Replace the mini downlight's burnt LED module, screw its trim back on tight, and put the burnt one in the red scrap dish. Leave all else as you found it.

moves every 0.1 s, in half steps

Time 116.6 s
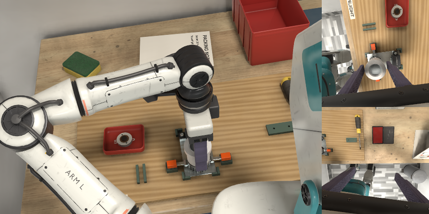C550 R593657372500600500600500495128e653625344 L500705382500600499484501599073e431635354

L502500498500468500500e539394443
L500498500502466500500e556388435
L498498502502464500500e562404439
L498498502500468500500e559428451
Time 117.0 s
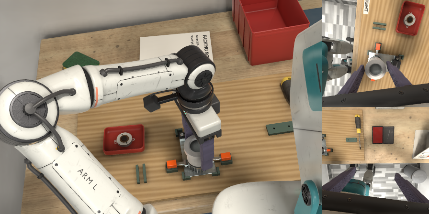C550 R593657372500600500600500495128e653625344 L500705382500600500459500591073e442612342

L498500502500482500500e535462473
hold
hold
hold
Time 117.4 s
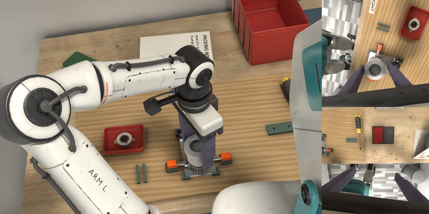C550 R593657372500600500600500495128e653625344 L500705382500600500452500588073e446608338

L500500498500500500460
L500500500500500500460
L500500500500500500460
hold
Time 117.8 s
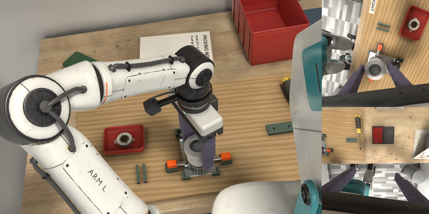C550 R593657372500600500600500495128e653625344 L500705382500600500452500588067e446608338

hold
L500500500500500500460
L500500500500512500490
L500500500500550500490e459544528
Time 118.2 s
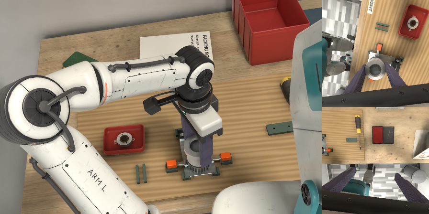C550 R593657372500600500600500495128e653625344 L500705382499600500460500591058e446608339

L502500500500588500490e431584554
L500500500498604498500e439588553
L500500500498606498500
L500500500500606498500
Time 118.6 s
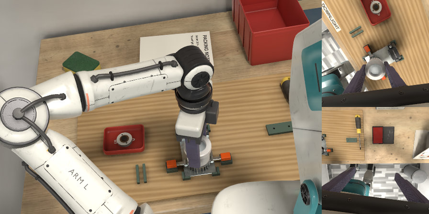C550 R593657372500600500600500495128e653625344 L500705382500600500535500594058e434624348

L500500500500606500500
L500500500500606500500e493522513
L500502500500606500500
L500502500500606500500
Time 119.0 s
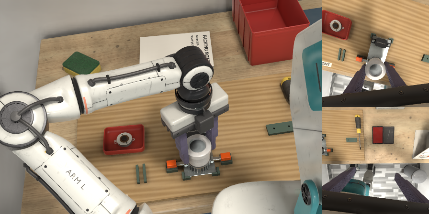C550 R593657372500600500600500495128e653625344 L500705382500600500588500548058e432629351

L500502500498606500500e495520510
L500502500500606500500
L500502500500606500500
L500502500500608500500e497516510
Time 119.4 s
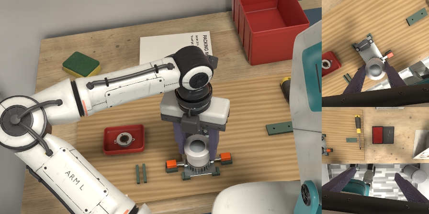C550 R593657372500600500600500495128e653625344 L500705382500600500592500461058e430634353

L500502500500608500500
L500502500500606500500
L500502500500606500500e497516508
L500502500500606500500
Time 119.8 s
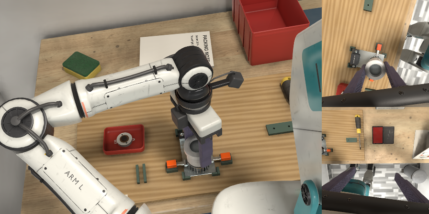C550 R593657372500600500600500495128e653625344 L500705382500600500535500406058e430638355

L500502500500606500500
L500502500500606500500e499514508
L500504500500606500500
L500504500500608500500
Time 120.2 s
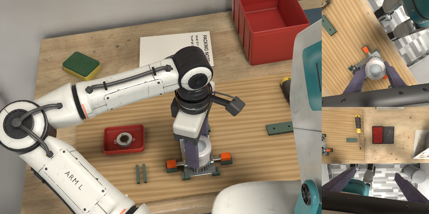C550 R593657372500600500600500495128e653625344 L500705382500600500456500410058e429642357

L500504500500608500500e498508502
L500504500500606500500
L500504500500606500500e500510504
L500504500500606500500
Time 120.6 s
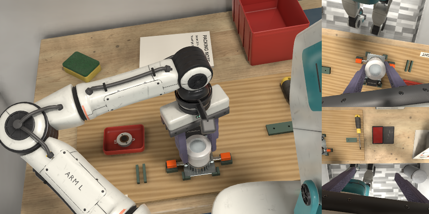C550 R593657372500600500600500495128e653625344 L500705382500600500405500470058e429644358

L500504500500606500500e499514506
L500504500500606500500
L500504500500606500500e501514506
L500504500500608500500
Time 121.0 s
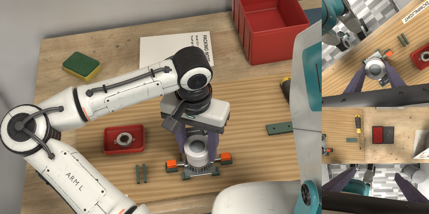C550 R593657372500600500600500495128e653625344 L500705382500600500412500548058e429647359

L500504500500600500500
L500504500500568500500e502506504
L500504500500540500500
L500504500500528500500
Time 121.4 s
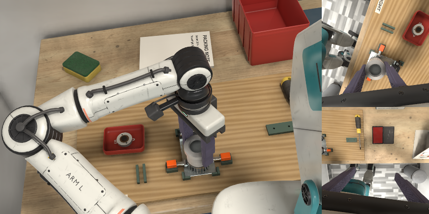C550 R593657372500600500600500495128e653625344 L500705382500600500444500583058e429649360

L500504500500524500500
L500504500500524500500
L500504500500524500500
L502504500500526500500e505520511
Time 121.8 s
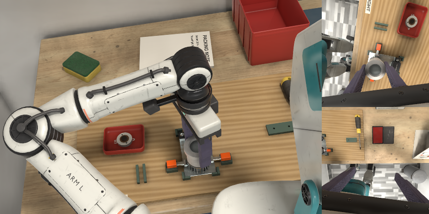C550 R593657372500600500600500495128e653625344 L500705382500600500460500592058e429650360

L502504500500526500500e510564527
L500504500500516500500e512568527
L500504500500506500500
hold
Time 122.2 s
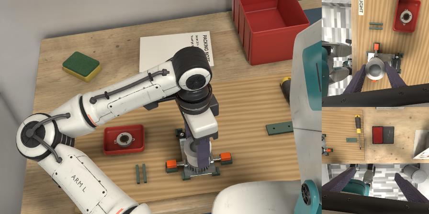C550 R593657372500600500600500495128e653625344 L500705382500600500470500596058e430660364

hold
L500504500500498500514
hold
hold
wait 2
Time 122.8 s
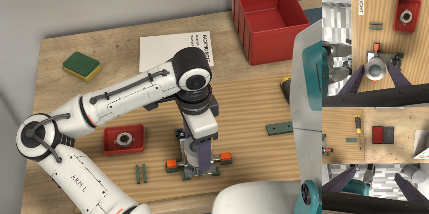C550 R593657372500600500600500495128e653625344 L500706382500600500470500595072e430660364

L502502500500500500500
L502500500500498500500
L500500500500468500500
L500500500500424500500
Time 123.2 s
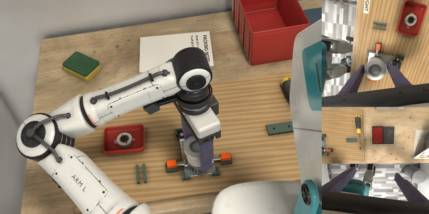C550 R593657372500600500600500495128e653625344 L500706382500600500454500589072e430660364

L500500500500400500500
L500498500500394500500
L500498500500394500500e497484494
L500500500500394500500
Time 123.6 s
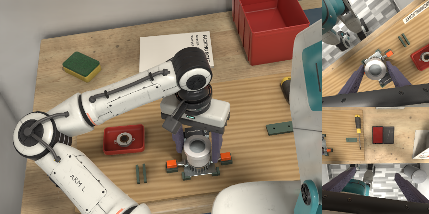C550 R593657372500600500600500495128e653625344 L500706382500600500404500528072e430658364

L500500500500394500500
L500500500500394500500e499484494
L500500500500394500500
L500498500500392500500
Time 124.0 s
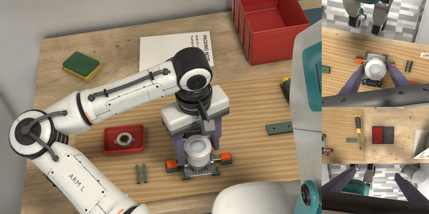C550 R593657372500600500600500495128e653625344 L500706382500600500413500450072e429655362

L500500500500392500500
L500500500500394500500e499484494
L500500500500394500500
L500498500500394500500
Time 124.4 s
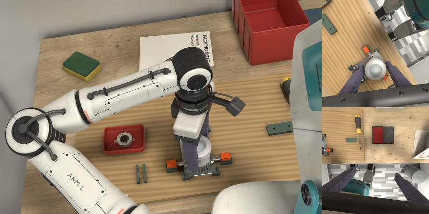C550 R593657372500600500600500495128e653625344 L500705382500600500477500403072e429652361

L500500500498394500500e501484494
L500500500500394500500
L500500500500394500500
L500500500500394500500
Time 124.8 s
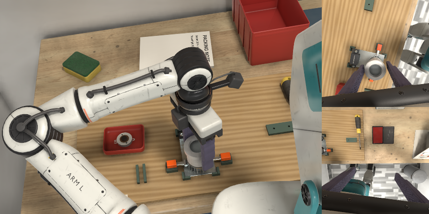C550 R593657372500600500600500495128e653625344 L500705382500600500554500416072e429649360

L500498500500394500500e501482494
L500498500500394500500
L500500500500394500500
L500500500498394500500e501486494
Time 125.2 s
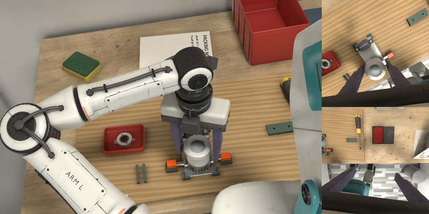C550 R593657372500600500600500495128e653625344 L500705382500600500598500481072e429646359

L500500500500394500500
L500498500500392500500
L500500500500392500500e501484492
L500500500500394500500
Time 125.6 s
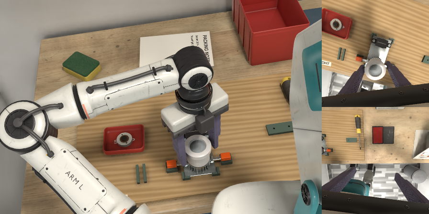C550 R593657372500600500600500495128e653625344 L500705382500600500581500559072e429642358

L500498500500394500500
L500498500500394500500e501482490
L500500500500394500500
L500500500500396500500
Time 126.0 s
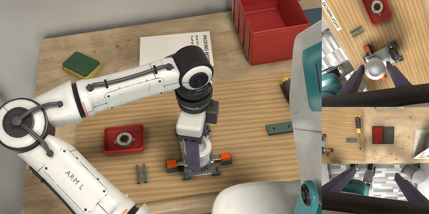C550 R593657372500600500600500495128e653625344 L500705382500600500514500599072e430639356

L500500500500416500500
L502500498500446500500e510454479
L502500496500464500500e530402453
L500498498500468500500e548384438
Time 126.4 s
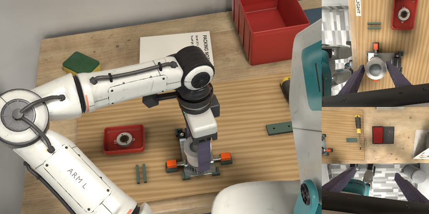C550 R593657372500600500600500495128e653625344 L500705381500600499473501596072e433628351

L500498502502466500500e558396439
L498500502502466500500e563412446
L498500502500472500500e554436457
L498498502500486500500
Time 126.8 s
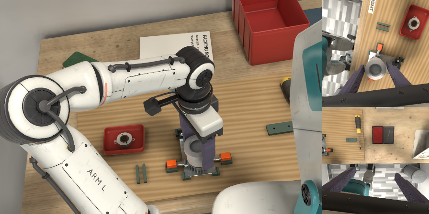C550 R593657372500600500600500495128e653625344 L500705382500600500452500588072e446608339

hold
hold
hold
L500500498500500500493
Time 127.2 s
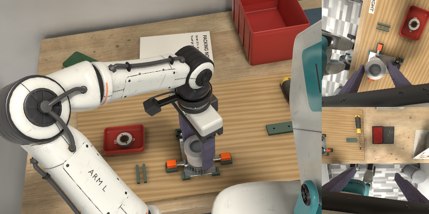C550 R593657372500600500600500495128e653625344 L500705382500600500452500588072e446608338

L500500500
hold
hold
L500500500500500500493
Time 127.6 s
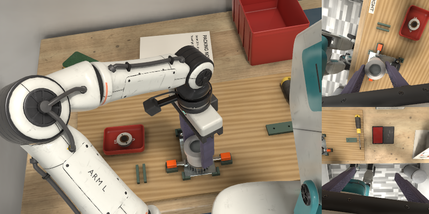C550 R593657372500600500600500495128e653625344 L500705382500600500452500588059e446608338

hold
L500500500500500500493
hold
L500502498500516500493e489510509
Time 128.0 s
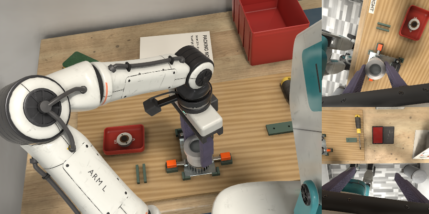C550 R593657372500600500600500495128e653625344 L500705382500600500453500588059e446608338

L502502498500558500500e453550534
L500502498500594500500e431588554
L500502500498606498500e443584547
L500502500498606498500
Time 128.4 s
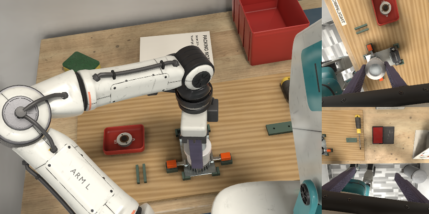C550 R593657373500600500600500495128e653625344 L500705382500600500510500600059e436622347

L500502500500606500500
L500502500500606500500
L500502500500606500500e491522513
L500502500500606500500
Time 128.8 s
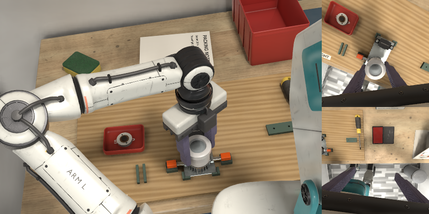C550 R593657372500600500600500495128e653625344 L500705382500600500584500554059e432628351

L500502500498608500500e493522511
L500504500498608500500
L500504500500606500500e493520509
L500504500500606500500
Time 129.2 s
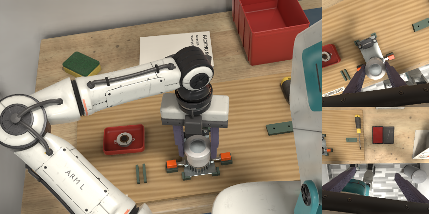C550 R593657372500600500600500495128e653625344 L500705382500600500597500476059e431633353

L500504500500606500500
L500504500498606500500e495518508
L500504500498606500500
L500504500500606500500
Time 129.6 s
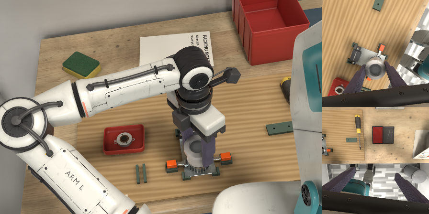C550 R593657372500600500600500495128e653625344 L500705382500600500550500413059e430637355

L500504500500606500500e497516508
L500504500498608500500
L500504500498608500500e497514508
L500504500498606500500
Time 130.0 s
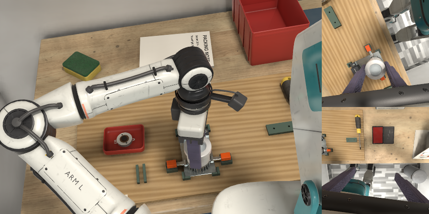C550 R593657372500600500600500495128e653625344 L500705382500600500471500404059e429641357

L500506500498606500500
L500506500498606500500e499512506
L500506500498606500500e498502500
L500506500498606500500
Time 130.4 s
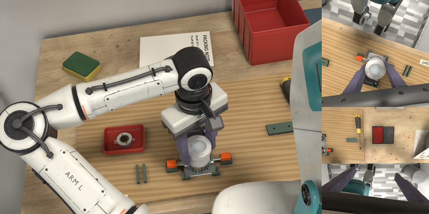C550 R593657372500600500600500495128e653625344 L500705382500600500411500455059e429643357

L500506500498608500500
L500506500500608500500e499514506
L500506500500606500500
L500506500500606500500
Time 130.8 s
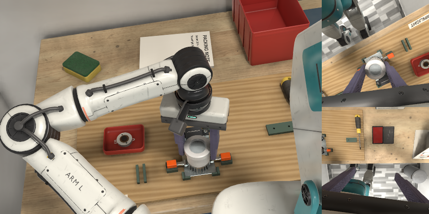C550 R593657372500600500600500495128e653625344 L500705382500600500406500533059e429646359

L500506500500606500500e501514506
L500506500500594500500
L500506500500564500500
L500506500500538502500
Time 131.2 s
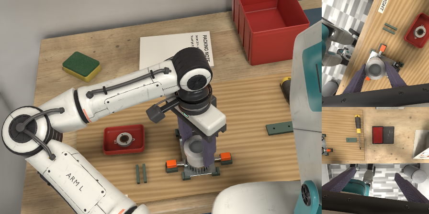C550 R593657372500600500600500495128e653625344 L500706382500600500439500580058e429649360

L500504500498528502500
L500504500500526500500
L500504498500530500500
L498504498500532500500
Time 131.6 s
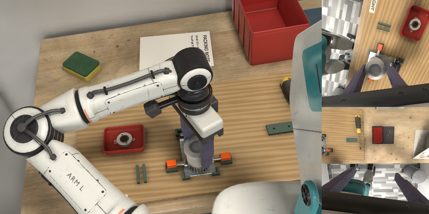C550 R593657372500600500600500495128e653625344 L500706382500600500453500588060e429650360

L500504498500532500500e501520508
L502504498500532500500e510556525
L502504500498524500500e513568529
L500502500498514500500
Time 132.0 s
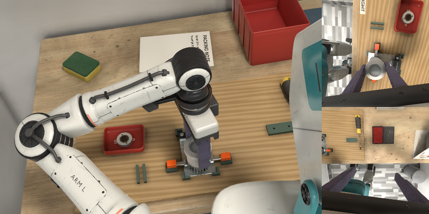C550 R593657372500600500600500495128e653625344 L500706382500600500468500595060e430659364

L500502500
hold
L500502500500504500526
hold
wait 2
